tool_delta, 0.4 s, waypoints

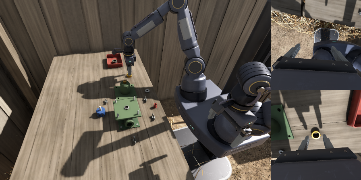R -39 599 866, 0 100 0, -20 0 98, 48. L 308 468 322, 0 100 0, -29 0 96, 110. Base. Camera 641, 0 66 75, 100 0 0

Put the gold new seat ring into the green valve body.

R499500527500501500500 L500500500 B500500500
